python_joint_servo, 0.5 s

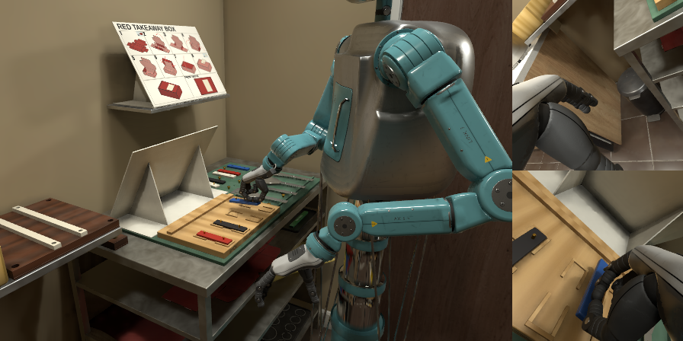R joints 14 18 -59 108 -17 -100 89, 346 -116 936, 0 -1 -100, 84 -54 0, 0, tips 18 38 105, 21 53 108, 6 45 63. L joints -34 29 2 118 15 -44 17, 270 330 904, 0 0 -100, -100 0 0, 96, tips 15 12 123, 21 -106 124, 4 -106 125. Torso joints 500. Base. Camera 347 1008 1432, -1 -95 -32, -100 1 0
right.servo_j([0.252, 0.322, -1.034, 1.885, -0.292, -1.739, 1.546])
right.gripper.move(0.000)
right.move_thumb(0.018, 0.038, 0.105)
right.move_index(0.021, 0.053, 0.108)
right.move_middle(0.006, 0.045, 0.063)
left.servo_j([-0.600, 0.513, 0.035, 2.064, 0.258, -0.776, 0.298])
left.gripper.move(0.096)
left.move_thumb(0.015, 0.012, 0.123)
left.move_index(0.021, -0.106, 0.124)
left.move_middle(0.004, -0.106, 0.125)
torso.move(0.500)
base.move(0.000, 0.000, 0.000)

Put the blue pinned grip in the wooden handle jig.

right.servo_j([0.259, 0.266, -1.077, 1.801, -0.314, -1.684, 1.555])
right.move_thumb(0.020, 0.043, 0.103)
right.move_index(0.021, 0.046, 0.104)
left.servo_j([-0.601, 0.514, 0.036, 2.065, 0.260, -0.776, 0.298])
